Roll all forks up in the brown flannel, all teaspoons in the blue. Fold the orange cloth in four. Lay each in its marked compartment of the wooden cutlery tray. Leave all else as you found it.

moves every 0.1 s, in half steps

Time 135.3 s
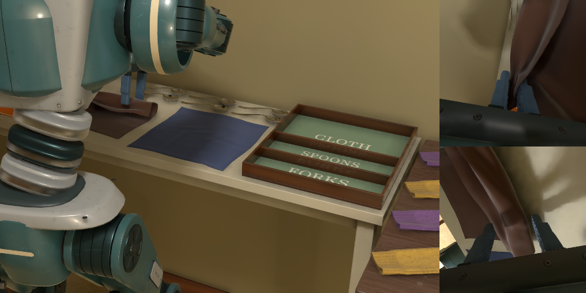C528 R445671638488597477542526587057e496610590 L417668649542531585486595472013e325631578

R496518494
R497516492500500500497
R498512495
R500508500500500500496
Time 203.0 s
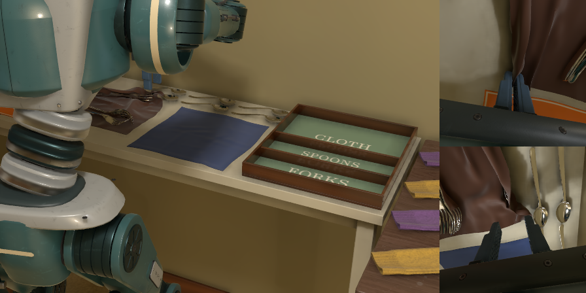C528 R458664651500600501544499590037e504602591 L413675667500600500456500410005e363610612

R513502488498500499503 L495500491e487494501
R513502490 L496500494
R507500492 L498498495
hold
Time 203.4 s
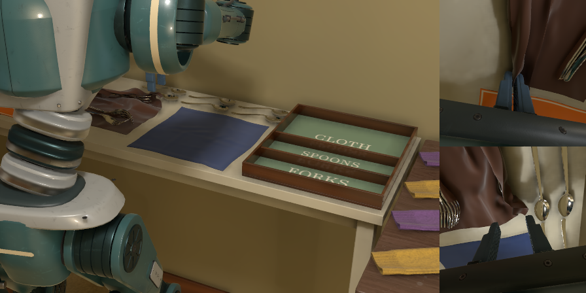C528 R461664648500600500544500590040e507603590 L413675666500600500456500410005e361610612

hold
R500502500
hold
hold
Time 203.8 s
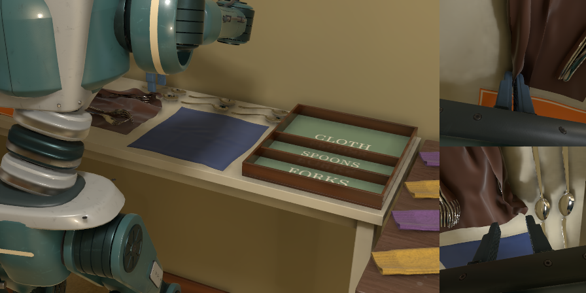C528 R461664648500600500544500590040e507603590 L413675666500600500456500410005e361610612

R504506502
R507514503
R511522505
R509526504
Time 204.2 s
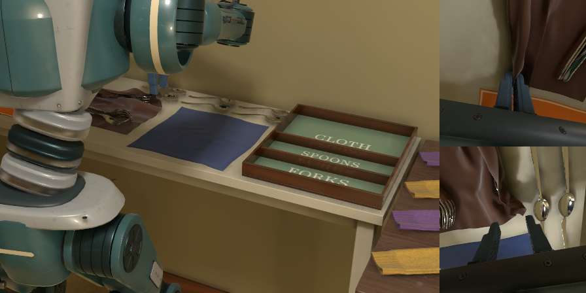C528 R462667649500600500544500590040e507604589 L413675666500600500456500410005e361610612

R506528502
R502526501
R502524501
R500522500
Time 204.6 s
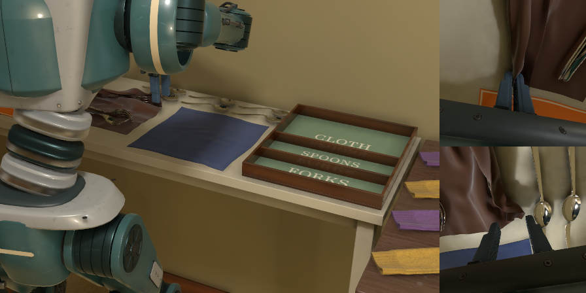C528 R463673649500600500544500590040e506607589 L413675666500600500456500410005e361610612

R499516502
R499512502
hold
hold
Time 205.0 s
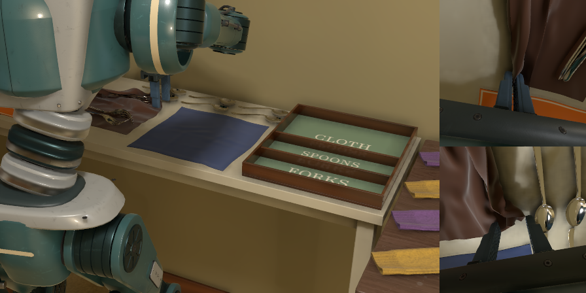C528 R463676650500600500544500590040e505608589 L413675666500600500456500410005e361610612

R500500500500500500497
hold
hold
R500500500500500500497
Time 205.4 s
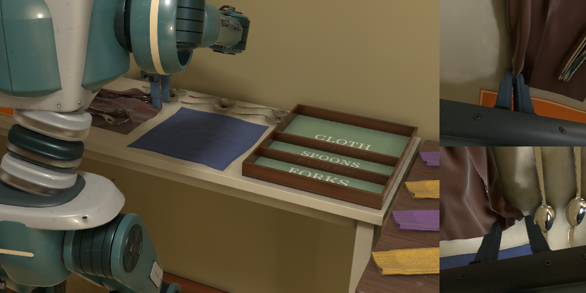C528 R463676650500600500544500590037e505608589 L413675666500600500456500410005e361610612

hold
R500500500500500500497
hold
hold
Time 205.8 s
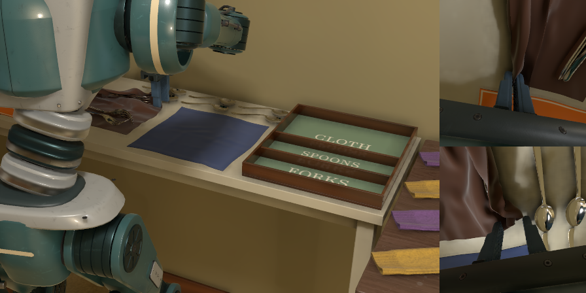C528 R463676650500600500544500590031e505608589 L413675666500600500456500410005e361610612

R500500500500500500497
hold
R500500500500500500497
hold
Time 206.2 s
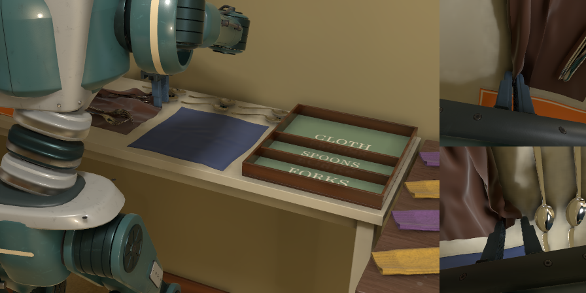C528 R463676650500600500544500590025e505608589 L413675666500600500456500410005e361610612

R500500500500500500497
hold
R500500500500500500497
hold
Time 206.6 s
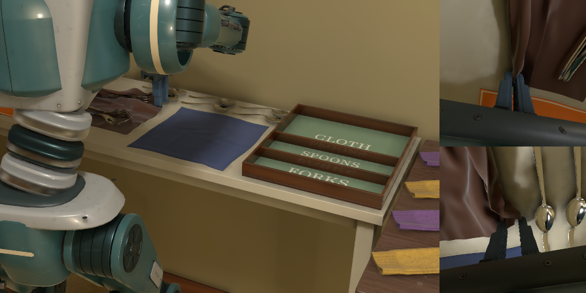C528 R463676650500600500544500590019e505608589 L413675666500600500456500410005e361610612

R500500500500500500497
hold
R500500500500500500497
hold
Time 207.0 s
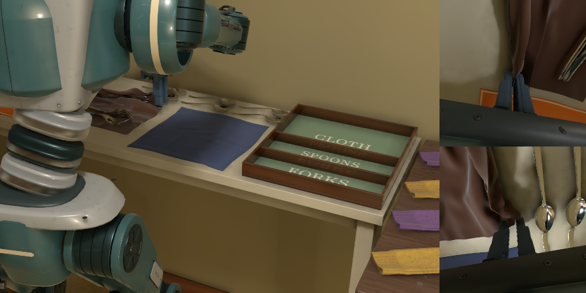C528 R463676650500600500544500590013e505608589 L413675666500600500456500410005e361610612

R500500500500500500497
hold
R500500500500500500497
hold
